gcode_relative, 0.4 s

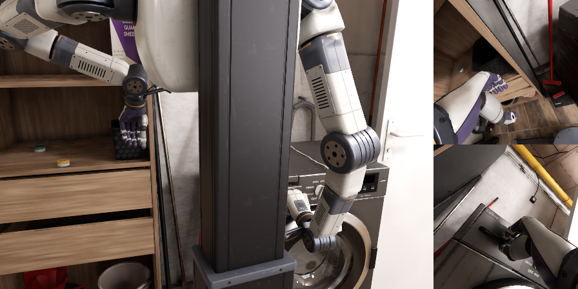R 294 -335 789, 91 -10 -41, 41 -3 91, 2, tips 16 37 124, 22 54 126, 5 55 125, -12 57 122, -27 53 110. L 441 108 1000, -12 -3 -99, -99 -11 12, 60, tips 15 -10 124, 21 -84 125, 4 -84 125, -12 -85 122, -27 -83 111. Base. Camera -583 221 1263, 91 -33 -26, -34 -94 0

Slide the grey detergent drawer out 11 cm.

T1 G91 G1 X-49.9 Y4.7 Z0.2 A0.0 B0.0 C0.0 S0.0
